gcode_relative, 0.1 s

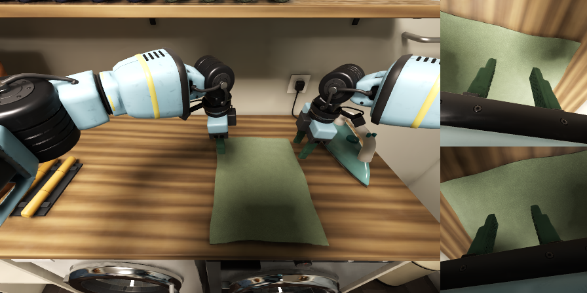R 561 -240 129, 11 10 -99, -99 2 -11, 50. L 566 -5 143, 12 -9 -99, 99 -1 12, 51. Base. Head 0 42. Camera 148 0 504, 74 0 -67, 0 -100 0

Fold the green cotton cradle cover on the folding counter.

T1 G91 G1 X-1.8 Y-2.4 Z-12.5 A-0.7 B0.8 C-0.3 S49.8
T2 G91 G1 X-1.8 Y-0.1 Z-13.5 A0.5 B0.8 C0.0 S50.5
